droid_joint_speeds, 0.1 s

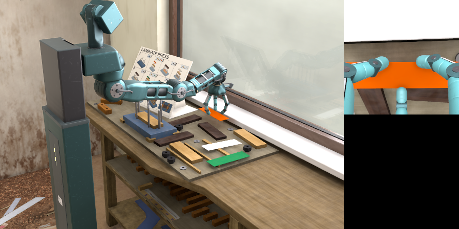R joints -4 70 37 31 -83 129, 710 99 74, 0 -1 -100, -54 -84 1, 56, tips 0 -31 152, 30 17 152, -38 22 153. Torso joints 487. Base. Camera -657 -1628 926, 50 78 -37, 84 -54 0

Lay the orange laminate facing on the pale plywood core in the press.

[0.01, 0.07, -0.06, 0.00, -0.01, 0.00, 0.72, 0.000, 0.000, 0.000, 0.000, 0.000, 0.000, 0.000, 0.000, 0.000, 0.089, 0.000, 0.000, 0.00]
